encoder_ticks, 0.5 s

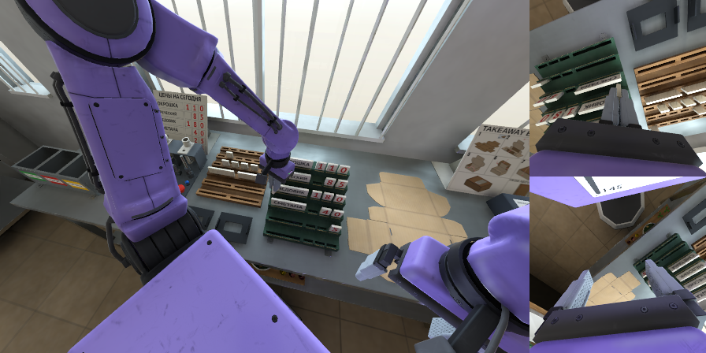R joints 128 40 96 131 95 114 -124, 257 -75 381, 0 0 -100, 0 100 0, 94. L joints 168 17 2 131 -17 -46 35, 383 266 214, 0 1 -100, -4 100 1, 7. Torso joints 784. Base. Head 43 51. Camera 105 52 694, 46 43 -78, 68 -73 0
3509,2501,3143,3533,3129,3345,638,94,3954,2242,2070,3542,1860,1524,2449,7,784,0,0,2048,2539,2630

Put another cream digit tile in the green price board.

3508,2501,3142,3534,3128,3343,639,94,3762,2207,2398,3364,1831,1389,2227,0,784,0,0,2048,2539,2629
